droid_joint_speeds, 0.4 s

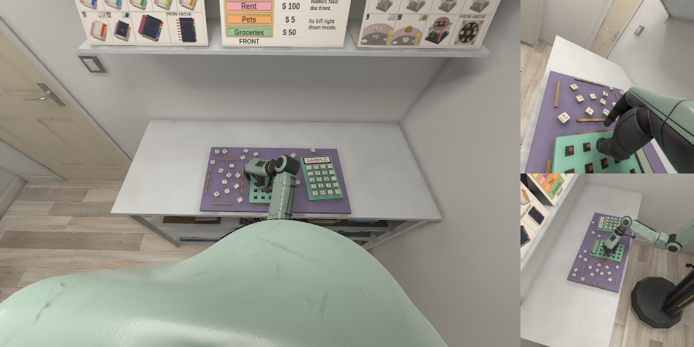R joints -7 8 96 37 -85 -60, 532 198 933, 0 9 -100, 33 94 8, 14, tips 19 33 149, 21 80 150, 8 52 90, -14 48 79. Torso joints 788. Base. Camera 95 21 1754, 50 16 -85, 31 -95 0

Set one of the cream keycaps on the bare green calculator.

[-0.19, -0.06, 0.08, -0.35, 0.44, 0.78, 0.87, 0.000, 0.000, 0.000, 0.000, 0.000, 0.000, 0.000, 0.000, 0.000, 0.000, 0.000, 0.000, 0.000, 0.000, 0.000, 0.000]
